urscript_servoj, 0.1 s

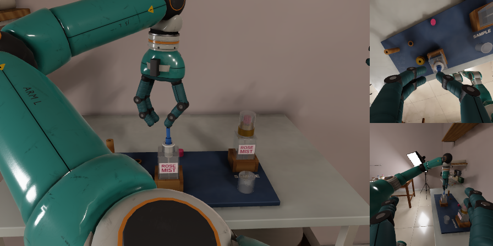R joints 79 38 13 106 117 -86 66, 456 -84 322, -14 99 -7, 99 14 2, 126, tips 0 -75 146, 12 74 147, -12 74 147. L joints 128 85 -75 96 -73 106 -62, 511 321 175, -3 5 -100, -23 -97 -4, 18, tips 0 18 145, 12 -18 146, -12 -18 146. Torso joints 332. Base. Camera -45 196 430, 90 12 -42, 14 -99 2
servoj([1.3814, 0.6658, 0.2256, 1.8527, 2.0460, -1.4934, 1.1494]) # right
rq_move(0) # right
set_thumb([0.000, -0.075, 0.146]) # right
set_index([0.012, 0.074, 0.147]) # right
set_middle([-0.012, 0.074, 0.147]) # right
servoj([2.2347, 1.4876, -1.3003, 1.6705, -1.2795, 1.8525, -1.0823]) # left
rq_move(218) # left
set_thumb([0.000, 0.018, 0.145]) # left
set_index([0.012, -0.018, 0.146]) # left
set_middle([-0.012, -0.018, 0.146]) # left
set_torso([0.332])
set_base([0.000, 0.000, 0.0000])

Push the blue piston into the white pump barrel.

servoj([1.3820, 0.6654, 0.2247, 1.8514, 2.0455, -1.4935, 1.1489]) # right
servoj([2.2153, 1.4930, -1.3041, 1.6836, -1.2885, 1.8331, -1.0830]) # left
rq_move(216) # left
set_index([0.012, -0.017, 0.146]) # left
set_middle([-0.012, -0.018, 0.147]) # left
set_base([0.000, 0.000, 0.0001])
